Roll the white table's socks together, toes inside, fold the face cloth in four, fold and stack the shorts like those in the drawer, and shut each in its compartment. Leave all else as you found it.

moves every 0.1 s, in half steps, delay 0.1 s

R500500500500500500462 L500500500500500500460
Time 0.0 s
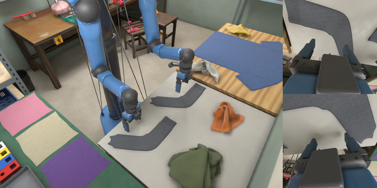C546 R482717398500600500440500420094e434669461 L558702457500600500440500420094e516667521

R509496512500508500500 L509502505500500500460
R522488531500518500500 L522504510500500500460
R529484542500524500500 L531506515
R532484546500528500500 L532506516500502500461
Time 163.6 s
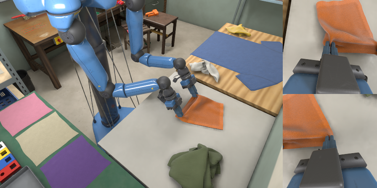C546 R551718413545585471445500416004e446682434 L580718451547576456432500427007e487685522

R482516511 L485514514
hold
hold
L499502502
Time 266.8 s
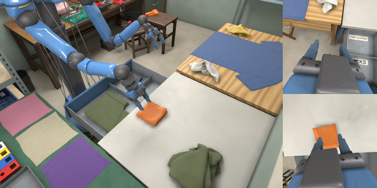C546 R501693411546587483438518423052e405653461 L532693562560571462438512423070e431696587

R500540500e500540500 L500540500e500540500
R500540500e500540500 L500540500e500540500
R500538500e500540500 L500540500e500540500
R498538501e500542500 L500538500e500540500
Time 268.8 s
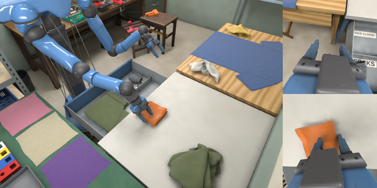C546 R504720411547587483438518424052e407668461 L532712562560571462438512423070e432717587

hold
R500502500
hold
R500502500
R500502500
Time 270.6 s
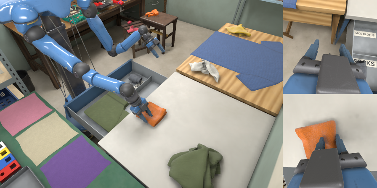C546 R505721411548586483438519424033e407669460 L532712562560571462438512423070e432717587

R497506500501500502490
R500508500498500501490
hold
hold
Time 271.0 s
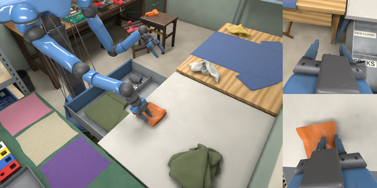C546 R505721411548586483438519424033e407668460 L532712562560571462438512423070e432717587

hold
hold
R497506500501500502490
R497508500501500502490
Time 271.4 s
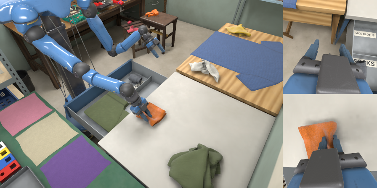C546 R505721411548586483438519424024e407668460 L532712562560571462438512423070e432717587

R498510497500500503491
R498508497500500503491
R497508500500500503492
R497508500498500501493
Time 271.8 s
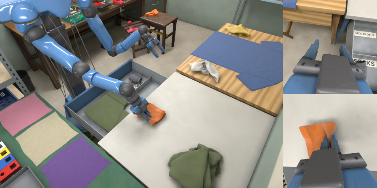C546 R505721411548586483438519424014e408668460 L532712562560570462438512423070e432717587

R497508500498500501493
R497508500501500502493
hold
hold
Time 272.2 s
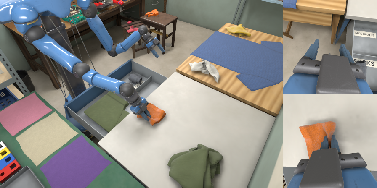C546 R505721411548586483438520424013e407668460 L532712562560571462438512423070e432717587

hold
hold
hold
R497506500
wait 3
R499504498 L500496500
R499494498e501484502 L500488500e500486500
R497480500e501472502 L502476499e500472500
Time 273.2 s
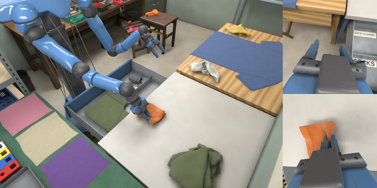C546 R505721411548586484438520424013e407668460 L532712562560571462438512423070e432717587

R497466500e501462502 L499464498e500462500
R498454501e501460502 L497452500e503458500
R500444500e501458502 L498446501e507456500
R500452500e501460502 L500454500e504458499
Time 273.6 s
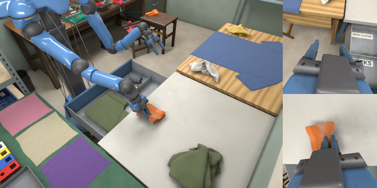C546 R504714411547587484438519424013e407661460 L532704562560571462438512423070e432709587

R500458500e500460500 L500462500e500460500
R500460500e501460502 L500462500e500460500
R500460500e501460502 L500460500e500460500
R500460500e501460502 L498460501e500460500
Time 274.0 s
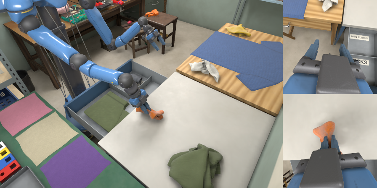C546 R504703411547587484438519424013e407652460 L532694562560571462438512423070e433700587

R500460500e501460502 L498460501e500460500
R500460500e501462502 L500462500e500460500
R500460500e501462502 L500462500e500460500
R498462501e501462502 L500462500e500460500
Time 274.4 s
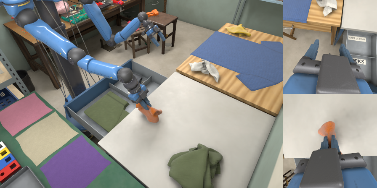C546 R504695411547587484438519424013e407643460 L532685562560571462438512423070e433691587

R498462501e500460500 L500460500e500460500
R500462500e500460500 L498462501e497460500
R500470500e500460500 L498472501e493464500
R500482500e500472500 L500484500e493474500
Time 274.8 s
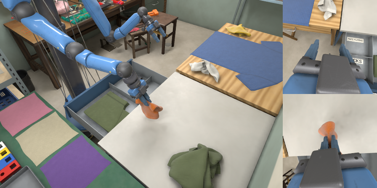C546 R504686411547587484438519424013e407634460 L532677562560571462438512423070e432683587

hold
hold
hold
hold
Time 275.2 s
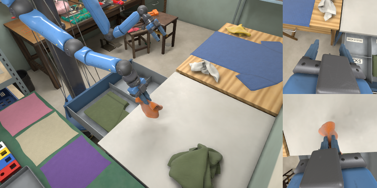C546 R504684411547587484438519424013e408630460 L532675562560571462438512423070e431679587

hold
hold
hold
hold
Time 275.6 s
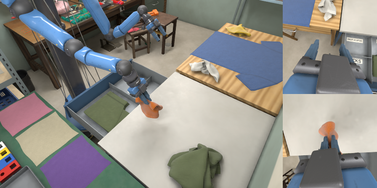C546 R505684411547587484438519424013e408630460 L532675562560571462438512423070e432679587

hold
hold
hold
hold
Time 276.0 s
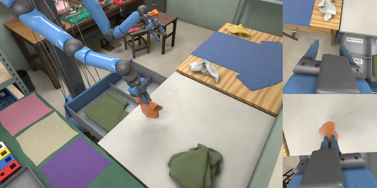C546 R505684411547587484438519424013e408630460 L532675562560571462438512423070e432679587

hold
hold
hold
R492498526
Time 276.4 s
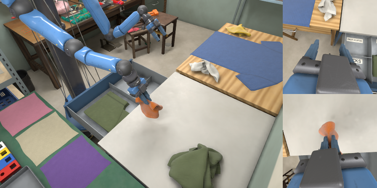C546 R505684411547587484438519424013e408630460 L532675562560571462438512423070e432679587

R484498552
R482500562
R483496561 L498498501
R483496561
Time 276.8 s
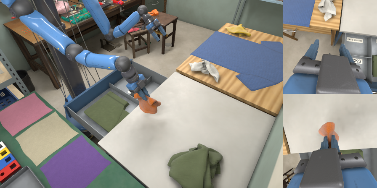C546 R502684420547587483438519424013e404642466 L532675562560571462438512423070e432679587

R483498561
R483500561
R486498561
R497498565
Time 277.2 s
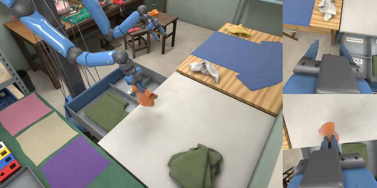C546 R498683433547587483438519424013e399652474 L532675562560571462438512423070e432679587

R507500572
R511502574
R511502574
R513500573
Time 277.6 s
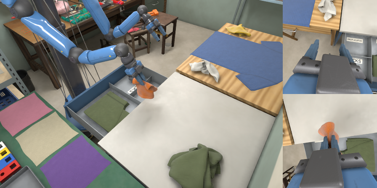C546 R499683451547587483438519424013e399657484 L532675562560571462438512423070e432679587

R513500573
R513500576502500499500
R513500576
R511500574
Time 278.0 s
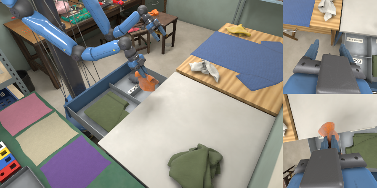C546 R502684465547587484438520424013e399657489 L532675562560571462438512423070e432679587

R511502574
R511502574502500499500
R516500573
R522500569
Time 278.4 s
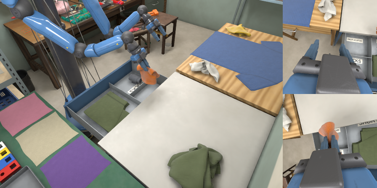C546 R505684482548586484438520424013e400657497 L532675562560571462438512423070e432679587

R527500562
R531500560
R532500559
R531500560
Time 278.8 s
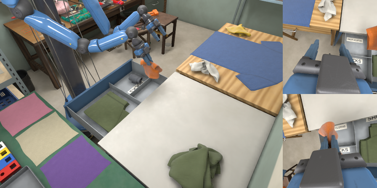C546 R511685498548586484438520424013e406651505 L532675562560571462438512423070e432679587

R529500558
R524500545
R519502528
R517504522
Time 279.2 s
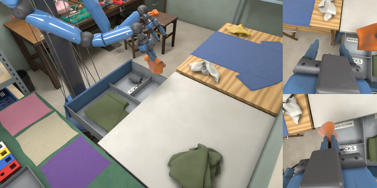C546 R517685508548586484438520424013e410645510 L532675562560571462438512423070e432679587

R516504521
R510502513
hold
hold
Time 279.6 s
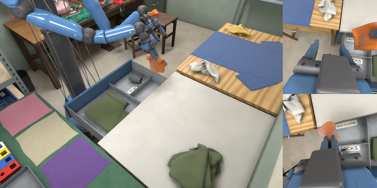C546 R520686513548586484438520424013e413641512 L532675562560571462438512423070e432679587

hold
hold
hold
hold
